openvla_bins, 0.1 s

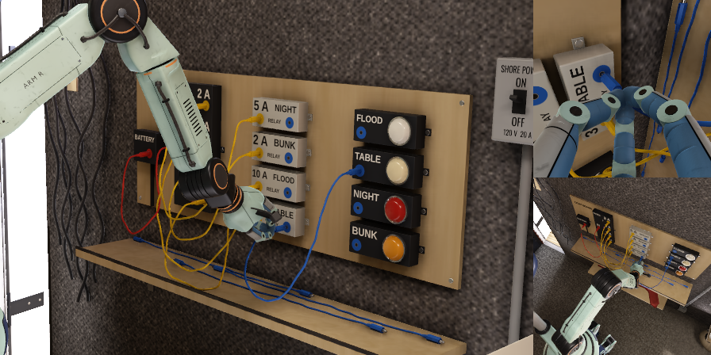R 3 105 1838, 48 40 78, -74 67 11, 0, tips 0 -3 147, 6 4 148, -4 5 148. Base. Camera 583, 2 -98 -18

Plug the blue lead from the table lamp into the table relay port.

129 128 128 128 128 128 130 128 128 128 128 128 128 128 128 128 128 128 128
